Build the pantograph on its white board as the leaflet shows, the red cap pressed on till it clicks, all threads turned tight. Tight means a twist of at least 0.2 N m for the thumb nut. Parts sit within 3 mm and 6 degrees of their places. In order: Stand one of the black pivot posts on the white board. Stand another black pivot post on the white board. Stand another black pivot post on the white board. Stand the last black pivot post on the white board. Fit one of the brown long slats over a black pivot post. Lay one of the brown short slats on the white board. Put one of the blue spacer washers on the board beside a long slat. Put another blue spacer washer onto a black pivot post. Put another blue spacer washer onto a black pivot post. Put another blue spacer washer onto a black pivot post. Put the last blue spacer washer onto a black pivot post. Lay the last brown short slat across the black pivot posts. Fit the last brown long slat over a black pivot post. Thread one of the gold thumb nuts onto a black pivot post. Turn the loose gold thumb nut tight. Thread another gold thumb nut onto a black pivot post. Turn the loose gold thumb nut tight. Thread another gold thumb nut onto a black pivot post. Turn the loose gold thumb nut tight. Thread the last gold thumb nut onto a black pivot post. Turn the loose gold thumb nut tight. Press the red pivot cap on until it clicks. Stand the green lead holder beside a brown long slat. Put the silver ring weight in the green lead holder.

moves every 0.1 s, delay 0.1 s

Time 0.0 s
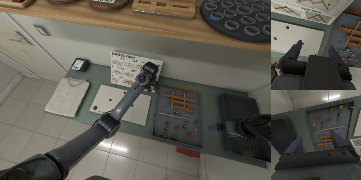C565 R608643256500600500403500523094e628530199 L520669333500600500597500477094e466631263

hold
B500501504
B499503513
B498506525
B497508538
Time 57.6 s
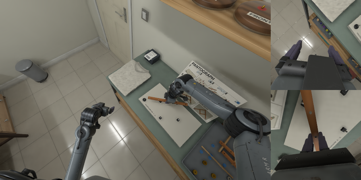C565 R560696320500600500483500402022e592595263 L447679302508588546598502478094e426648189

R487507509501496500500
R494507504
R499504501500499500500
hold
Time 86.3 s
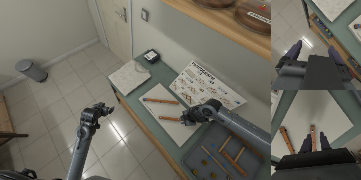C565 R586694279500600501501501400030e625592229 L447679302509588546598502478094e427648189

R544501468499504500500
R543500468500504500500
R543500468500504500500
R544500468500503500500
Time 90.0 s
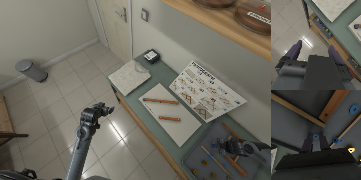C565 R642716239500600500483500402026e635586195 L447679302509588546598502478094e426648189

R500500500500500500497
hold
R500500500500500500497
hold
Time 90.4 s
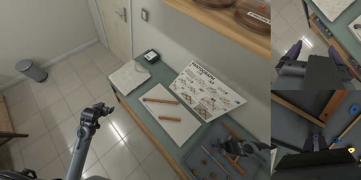C565 R642716239500600500483500402021e635586195 L447679302509588546598502478094e426648189

hold
hold
R500489500
R500478500
R500467501
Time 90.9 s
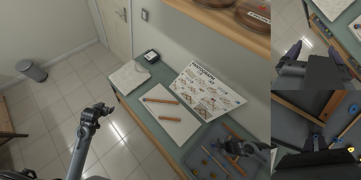C565 R641714239500600500483500402019e635585193 L447679302509588546598502478094e426648189

R496461504
R484464516
R472474527
R464487535
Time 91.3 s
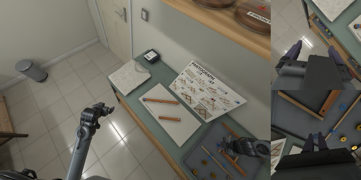C565 R639698242500600500482500402019e636578187 L447679302509588546598502478094e427648189

R461495537
R460499537500499500500
R461500537e495511538
R461500538
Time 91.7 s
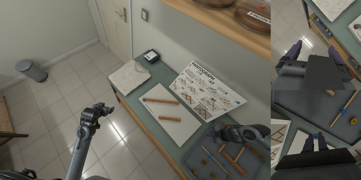C565 R622695257500600500483500401019e635583198 L447679302509588546598502478094e426648189

R461500538
R461500537
R461500537
R461500537500499500500
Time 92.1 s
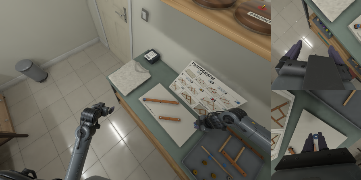C565 R605695274500600500483500401019e631588216 L447679302509588546598502478094e426648189

R461500537
R461500537
R462500537e472506542
R462500537
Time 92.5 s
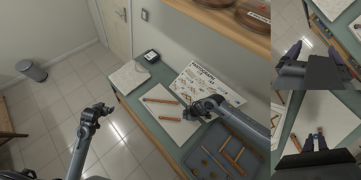C565 R587695290500600500484500401019e621593234 L447679302509588546598502478094e426648189

R461500538
R461500536500499500500
R462500536
R464501536
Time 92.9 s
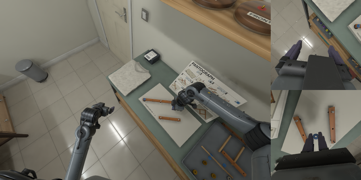C565 R570695307500600500485500401019e607596251 L447679302508588546598502478094e426648189

R466502532
R473504525
R481507519
R489507511
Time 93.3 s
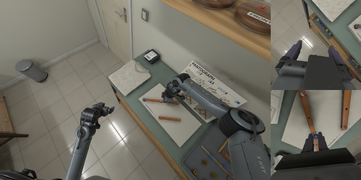C565 R555696321500600500485500401019e589598263 L447679302508588546598502478094e426648189

R495506505
R499504501
hold
R500500500
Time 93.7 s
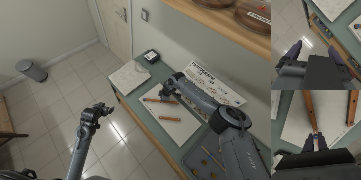C565 R552699324500600500485500401019e583599265 L447679302509588546598502478094e426648189

hold
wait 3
R502509500503500500500
R503518500505500499500
R502516499
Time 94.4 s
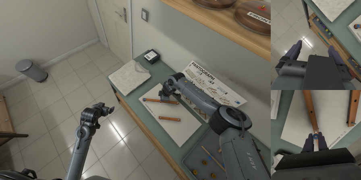C565 R553700324500600502485502401019e584600264 L447679302509588546598502478094e426648189

R499508500
hold
hold
hold
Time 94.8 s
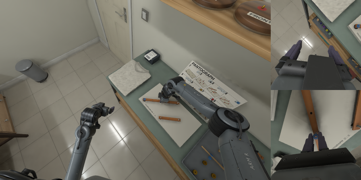C565 R553705324501600504485505401019e584602263 L447679302509588546598502478094e426648189

hold
hold
R500501500
R500502500
R500503500
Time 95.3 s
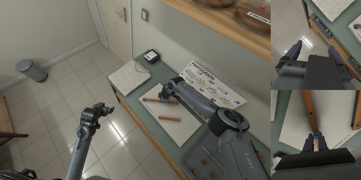C565 R553705324501600504485505401019e584602263 L447679302509588546598502478094e426648189

R500503500
R500504500
R500505500
R500506500499500501500
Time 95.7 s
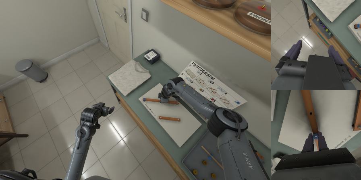C565 R553706324501600504485505401019e583603263 L447679302509588546598502478094e426648189

R500507500498500501500
R500507500497500500500
R500505500497499500500
R500503500
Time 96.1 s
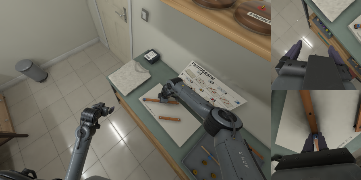C565 R553709324500600501485502401019e580604264 L447679302509588546598502478094e426648189

hold
hold
hold
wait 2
R501500501
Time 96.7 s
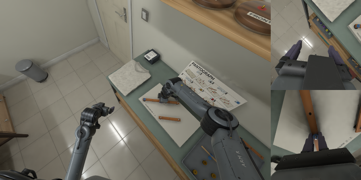C565 R553710324500600500486500401019e578604265 L447679302509588546598502478094e426648189

hold
hold
hold
R500501500500500500510
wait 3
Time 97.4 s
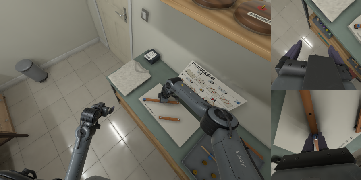C565 R553710324500600500486500401019e578604265 L447679302509588546598502478094e426648189

hold
hold
hold
hold
R500489500
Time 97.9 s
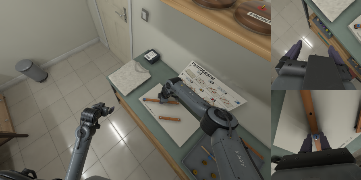C565 R553710324500600500486500401029e578605265 L447679302509588546598502478094e426648189

R501478499
R507470494500497500500e526482497
R513468485500494500500e536479492
R523477473499493500500
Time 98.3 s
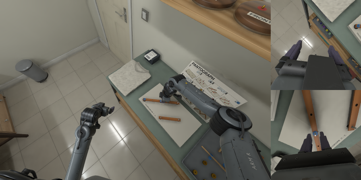C565 R555700322500600501489501401029e585600264 L447679302509588546598502478094e427648189

R531488464499493500500
R535496458500493500500
R535499458500493500500
R535501459499493501500
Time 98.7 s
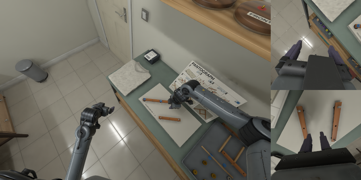C565 R569695306501600501500501400029e604595254 L447679302509588546598502478094e427648189

R535501460499493501500
R535501459500493500500
R535500459500493500500
R535500459500493500500
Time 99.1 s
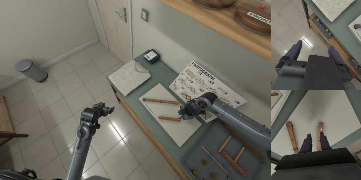C565 R584695288500600500511500401029e620592237 L447679302509588546598502478094e427648189

R535500459499493500500
R534500459499493500500
R535500460500493500500e517485458
R535501459500493500500e514485457
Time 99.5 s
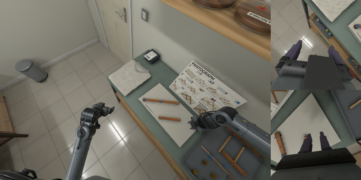C565 R600695270500600500521500402029e630588218 L447679302509588546598502478094e427648189

R535500459500493500500e511485457
R534500460500493500500
R535500460500493500500
R535500459500492500500
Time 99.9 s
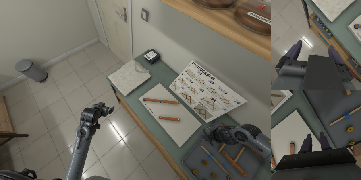C565 R615695252500600500532500405029e636581199 L447679302509588546598502478094e427648189

R535500459500492500500
R535500459500493500500
R535500460500493500500
R535500459500493500500
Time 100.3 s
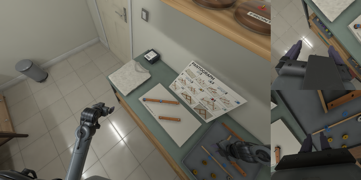C565 R631695234500600500543500410029e636575182 L447679302509588546598502478094e427648189

R535501460500493500500
R533503461500493500500
R529505465500493500500
R523509473500494500500
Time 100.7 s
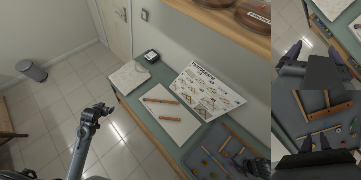C565 R646696216500600500553500415029e634570170 L447679302509588546598502478094e427648189

R516512482500495500500
R508511491500496500500
R503508496
hold
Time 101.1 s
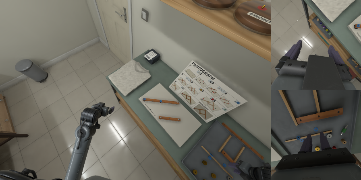C565 R652700209500600500559500419029e634569170 L447679302509588546598502478094e426648189

R500501500
hold
hold
R500500500500499500500
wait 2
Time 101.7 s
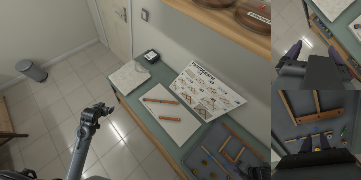C565 R652701209500600500559500419029e634570170 L447679302509588546598502478094e426648189

hold
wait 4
R499507500
R499515500
R499518500
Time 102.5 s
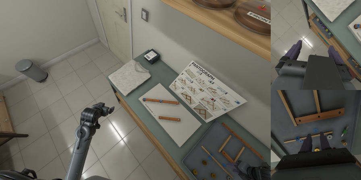C565 R652703209500600500559500419029e634570171 L447679302509588546598502478094e426648189

R500518500
R500519500
R500520499
R500516500
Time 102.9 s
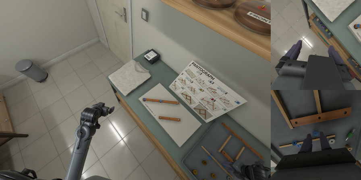C565 R652712209499600500559500419029e635575177 L447679302509588546598502478094e426648189

R500510500
R500506500
R500503500
hold
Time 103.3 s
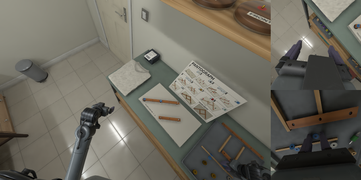C565 R652716209500600500559500419029e635578180 L447679302509588546598502478094e426648189

hold
hold
R500500500500500500497
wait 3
R500500500500500500497
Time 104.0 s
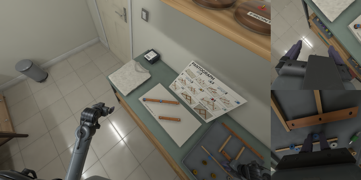C565 R652716209500600500559500419026e635578180 L447679302509588546598502478094e426648189

hold
R500500500500500500497
hold
R500500500500500500497
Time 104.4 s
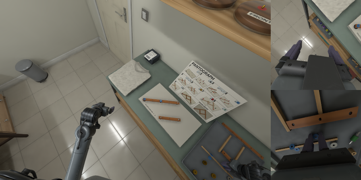C565 R652716209500600500559500419020e635578180 L447679302509588546598502478094e426648189

hold
hold
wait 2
R500490500
R500478500500501500500
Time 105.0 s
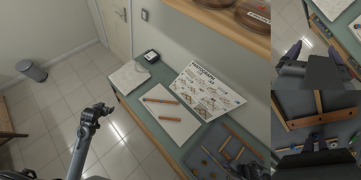C565 R652716209500600500559500419019e635578180 L447679302509588546598502478094e426648189

R500467500500504500500
R498462504500506500500
R491466517500507500500
R483474531500508500500
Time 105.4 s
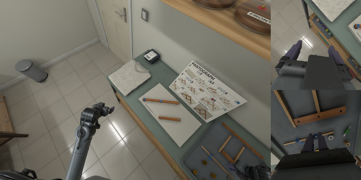C565 R651703210500600500555500416019e634570172 L447679302509588546598502478094e426648189

R477484541500508500500
R474494544500508500500
R474499545500508500500
R474500544499508501500
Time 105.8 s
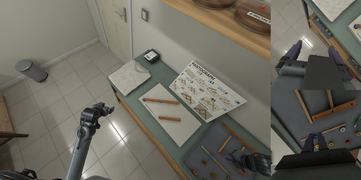C565 R642695226500600501544500410019e635571174 L447679302509588546598502478094e426648189

R474500544499507501500
R475500545500507500500e502513537
R475500545500508500500e500511540
R475499545500508500500e498511540
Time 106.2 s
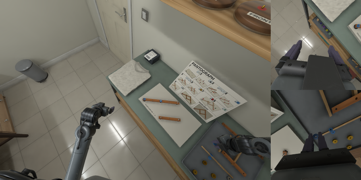C565 R630695245500600500534500406019e636578189 L447679302509588546598502478094e426648189

R474500543500508500500e496511539
R475500544500507500500
R475500544500507500500
R474500545500508500500
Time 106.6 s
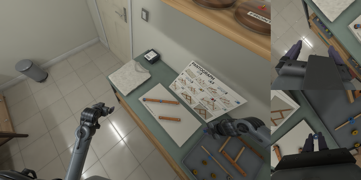C565 R619695265500600500522500402019e634583207 L447679302509588546598502478094e426648189

R474500545500508500500
R474500544500507500500
R474500544500507500500
R475500544500508499500
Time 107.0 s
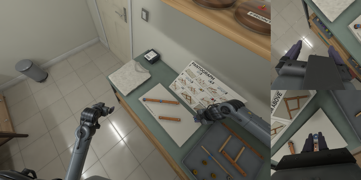C565 R608695285500600500510500401019e628588225 L447679302509588546598502478094e426648189

R475500544500508499500
R474500544501508500500
R476501542501507500500
R479503538500507500500
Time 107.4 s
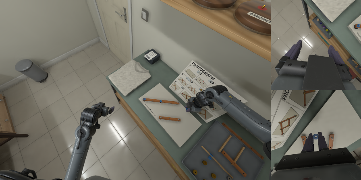C565 R596695305500600500498500400019e616592242 L447679302508588546598502478094e426648189

R482505530500507500500
R486507522500506500500
R493507513500504500500
R498506506500503500500
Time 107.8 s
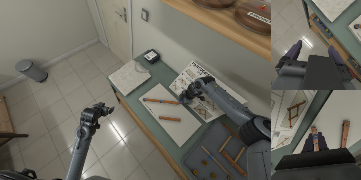C565 R588697318500600500488500401019e603595255 L447679302508588546598502478094e426648189

R500504501
hold
hold
hold
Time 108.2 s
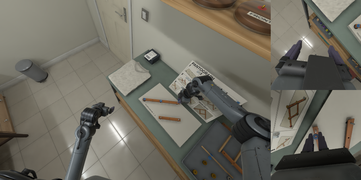C565 R587698320500600500485500401019e601596256 L447679302509588546598502478094e426648189

hold
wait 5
R502510500497500500500
R503518499495500501500
R501515499
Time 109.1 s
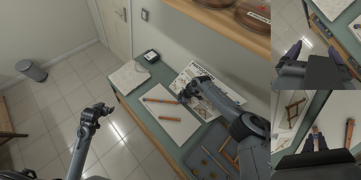C565 R588701320499600497485497401019e599597257 L447679302509588546598502478094e426648189

R501507500499500500500
hold
hold
hold
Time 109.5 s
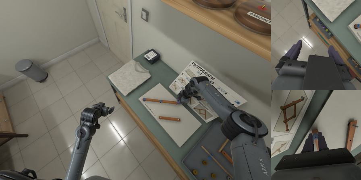C565 R588704320499600495485495401019e594599259 L447679302509588546598502478094e426648189

hold
R500502500
R500503500
R500503500
R500503500
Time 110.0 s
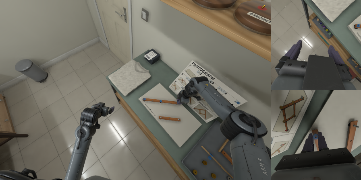C565 R588705320499600495485495401019e594600259 L447679302509588546598502478094e426648189

R500503500
R500504500
R500506501501500499500
R500507501503500499500
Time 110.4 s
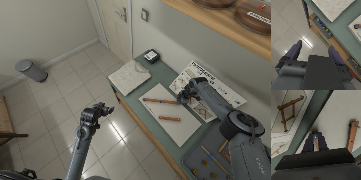C565 R588707319499600495485495401019e593600260 L447679302509588546598502478094e426648189

R500507500504500500500
R501506499504500500500
hold
hold
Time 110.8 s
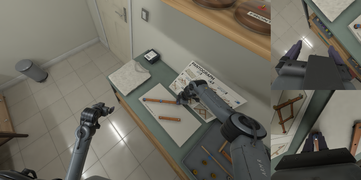C565 R588709320500600500485500401019e595602257 L447679302509588546598502478094e426648189

hold
R500500500500500500510
hold
hold
hold
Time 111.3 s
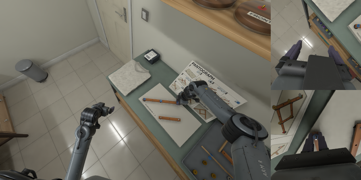C565 R588710320500600500485500401019e596602257 L447679302509588546598502478094e426648189

hold
hold
hold
hold
R500490500e505491501
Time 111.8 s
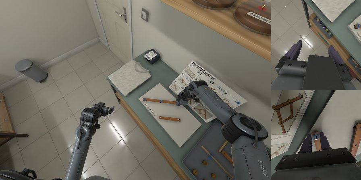C565 R588710320500600500485500401029e596602257 L447679302509588546598502478094e426648189

R500480499500499500500
R504471494500496500500
R507469484500492500500
R512476470500490500500
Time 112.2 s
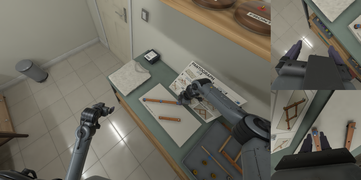C565 R591699315500600500489500401029e602596253 L448678301509588546598502478094e427647188

R516487458499490500500
R518495453499491500500
R518499453500490500500
R518500452500490501500
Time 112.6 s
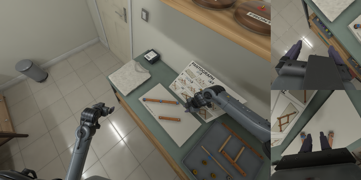C565 R598694298501600500504500400029e618590239 L448678301509588546598502478094e427647188

R519501452499490501500
R519501452499490500500
R518500453500490500500
R518500452500491500500
